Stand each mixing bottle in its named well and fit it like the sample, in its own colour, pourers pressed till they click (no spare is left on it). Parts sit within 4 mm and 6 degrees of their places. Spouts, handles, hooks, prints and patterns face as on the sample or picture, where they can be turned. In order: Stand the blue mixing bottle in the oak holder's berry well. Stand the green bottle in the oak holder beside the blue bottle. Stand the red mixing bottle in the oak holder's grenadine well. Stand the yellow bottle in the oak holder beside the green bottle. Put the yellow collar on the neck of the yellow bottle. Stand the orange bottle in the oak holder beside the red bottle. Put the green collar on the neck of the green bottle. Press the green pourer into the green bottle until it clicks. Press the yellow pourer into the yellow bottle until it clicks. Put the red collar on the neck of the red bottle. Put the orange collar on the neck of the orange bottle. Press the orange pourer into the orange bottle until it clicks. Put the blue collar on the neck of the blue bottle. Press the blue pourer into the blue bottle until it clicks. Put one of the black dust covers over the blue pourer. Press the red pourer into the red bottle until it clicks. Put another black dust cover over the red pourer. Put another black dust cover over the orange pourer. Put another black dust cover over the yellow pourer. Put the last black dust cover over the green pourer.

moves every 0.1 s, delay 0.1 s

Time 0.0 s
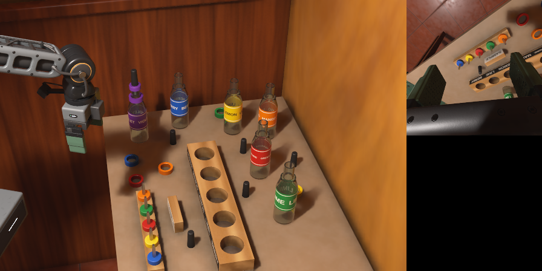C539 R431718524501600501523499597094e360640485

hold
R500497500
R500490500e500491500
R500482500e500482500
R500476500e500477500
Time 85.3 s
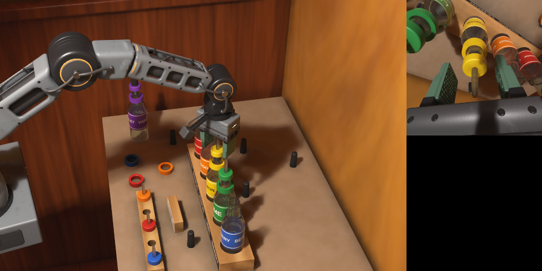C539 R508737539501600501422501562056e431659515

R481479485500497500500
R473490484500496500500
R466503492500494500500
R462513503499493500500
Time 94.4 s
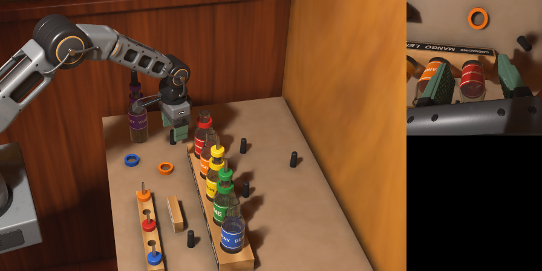C539 R477762578501600500458500591064e422662536

R484550499500506500500
R489547499500504500500
R493536499
R497522500
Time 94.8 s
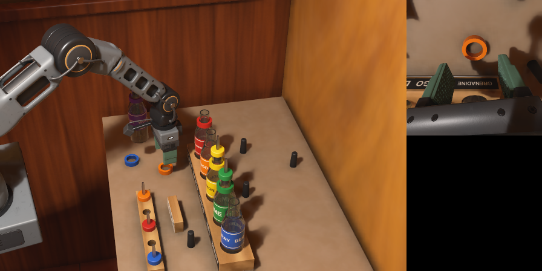C539 R472780577501600500464500593064e424669539

R500510500
R500503500
R500500500
hold
R500501500
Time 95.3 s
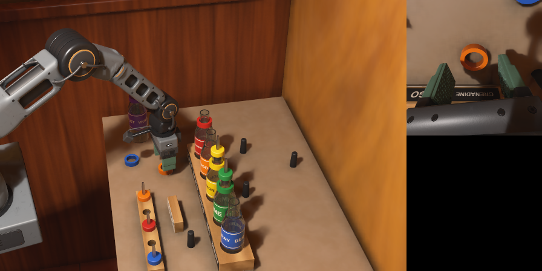C539 R472784577501600500464500593064e425672540

R500507500
R500513500
R501516500
R500516500500500500486
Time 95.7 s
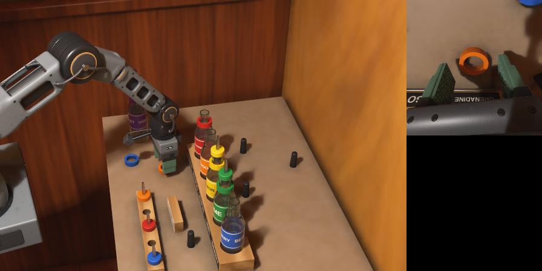C539 R472787577501600500464500593064e426675541

R500511500
R500507500
R500503500
hold
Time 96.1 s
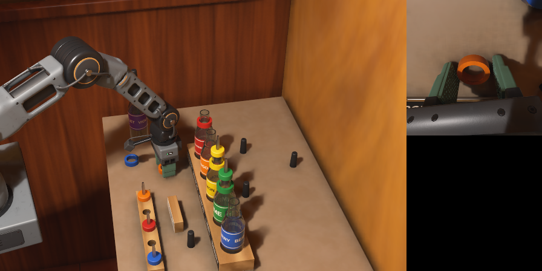C539 R472792577501600500464500593050e427678542

hold
R500500500500500500488
hold
hold
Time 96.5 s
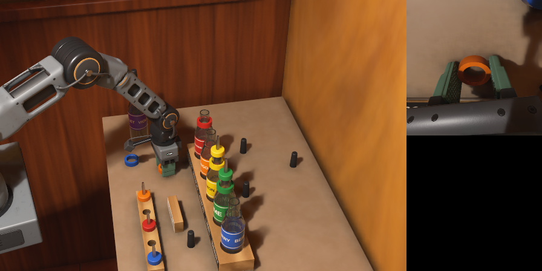C539 R472792577501600500464500593042e427679542

hold
R500500499500500500495
hold
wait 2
R500493500
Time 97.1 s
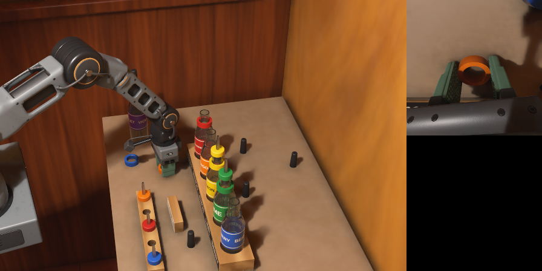C539 R472792577501600500464500593042e427679542

R501484500
R503470499
R505459498500501500500
R508452496
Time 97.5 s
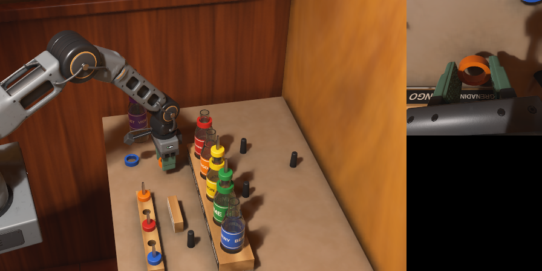C539 R473780577501600500465500594042e425671539

R512450493500502500500
R515450491500503501500
R517450490500503501500
R519451490500503500500
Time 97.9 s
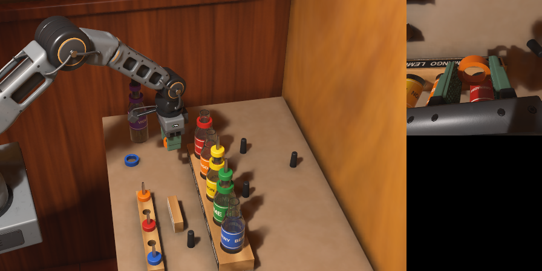C539 R478762574501600501467499595042e423662535

R522453488500504500500
R527457486500505500500
R532462484500506500500
R536469483500506500500
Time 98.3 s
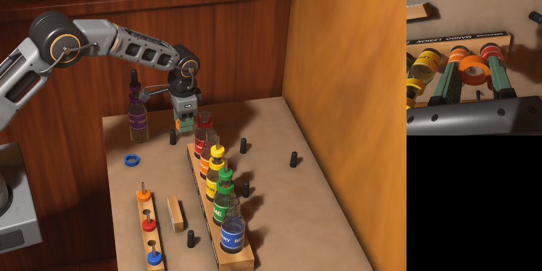C539 R488742569501600501473499596042e422656529

R537479482500506500500
R532493485499504500500
R523505490499502500500
R513513495
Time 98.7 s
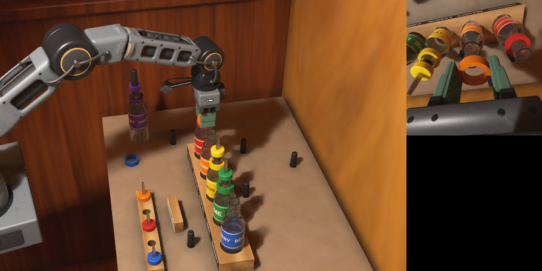C539 R502735562500600500480500598042e428661525

R506514498
R502509500
hold
R500500500
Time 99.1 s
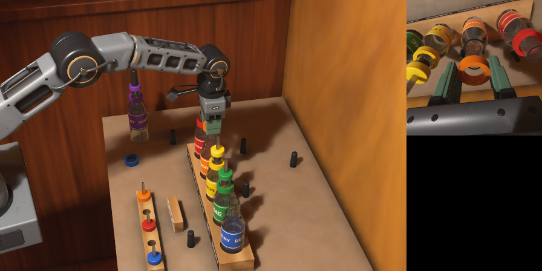C539 R505740561500600500481500598042e431666526

hold
R500501500
R499504500
R499508500
R500514500
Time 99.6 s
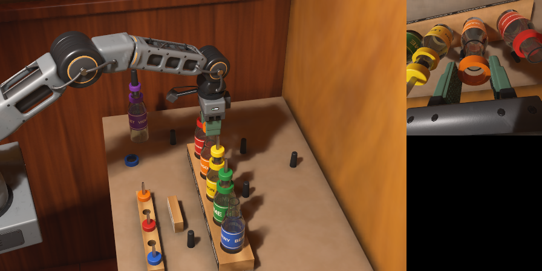C539 R504741561500600500481500598042e431666526

R500519500
R500521499
R500520500
R500516500500501499500
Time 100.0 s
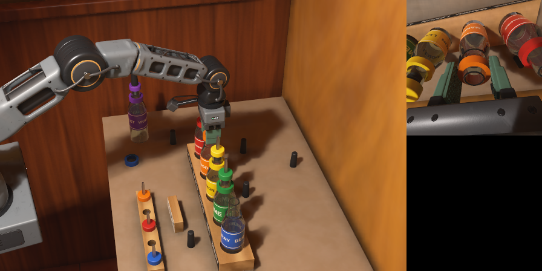C539 R504749561500600500481500598042e432669526

R500511500500501499522
R500504500
R500501500
hold
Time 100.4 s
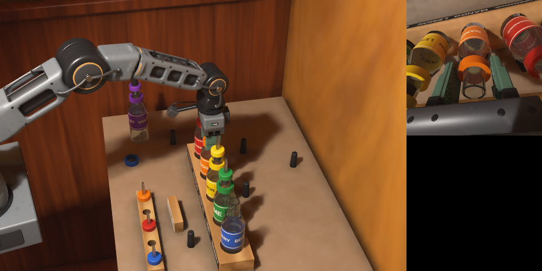C539 R504753561501600500481500598050e433671527

hold
hold
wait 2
R500493500
R500485500
